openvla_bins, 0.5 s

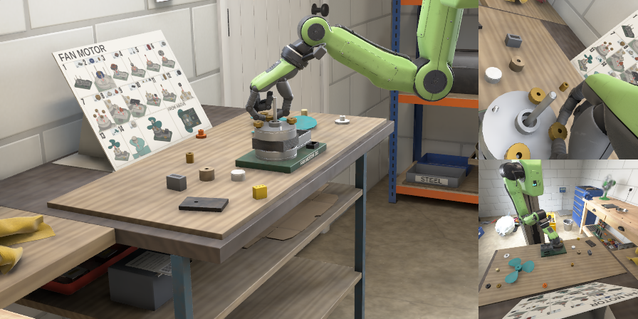R 68 -86 1635, 3 96 29, -99 6 -8, 7, tips 14 32 108, 20 62 109, 6 44 70, -10 42 62. Base. Camera 491, -4 -96 -29

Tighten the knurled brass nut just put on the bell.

128 128 128 128 128 128 34 127 121 129 126 136 129 128 128 128 128 128 128 128 128 128
